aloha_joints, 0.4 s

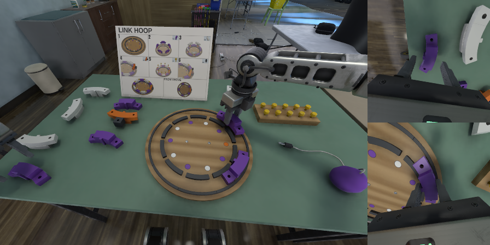R joints 92 36 -100 91 -89 81 21, 485 -164 52, 1 0 -100, 55 -84 0, 35. L joints 118 107 -117 118 -97 94 90, 276 467 65, 0 0 -100, 97 -22 0, 61. Torso joints 345. Base. Head 2 47. Camera 120 2 417, 68 2 -73, 3 -100 0
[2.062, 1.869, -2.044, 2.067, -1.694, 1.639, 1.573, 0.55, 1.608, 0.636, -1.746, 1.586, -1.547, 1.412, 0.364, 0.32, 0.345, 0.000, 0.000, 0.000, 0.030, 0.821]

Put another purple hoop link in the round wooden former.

[2.059, 1.869, -2.050, 2.066, -1.698, 1.630, 1.573, 0.55, 1.583, 0.630, -1.769, 1.582, -1.567, 1.375, 0.370, 0.23, 0.347, 0.000, 0.000, 0.000, 0.028, 0.821]
